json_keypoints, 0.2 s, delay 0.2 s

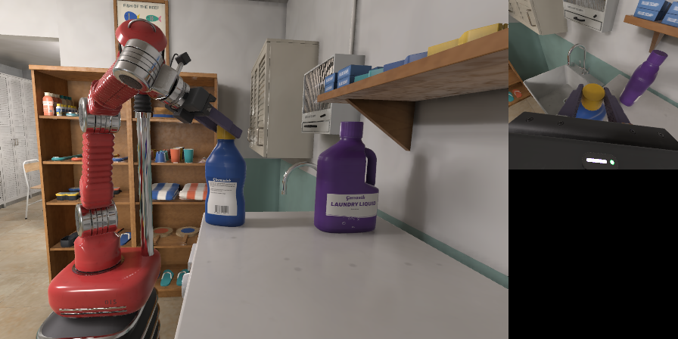R 323 485 1352, -55 69 -47, 78 63 0, 48. Camera 1076 467 1360, -98 11 -14, 11 99 3
{"arm": {"points": [389.0, 402.4, 1408.2, 295.9, 463.4, 1351.9, 349.2, 506.2, 1351.6]}}

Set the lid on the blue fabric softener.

{"arm": {"points": [364.1, 389.4, 1403.4, 297.6, 476.1, 1345.8, 351.7, 497.7, 1345.5]}}
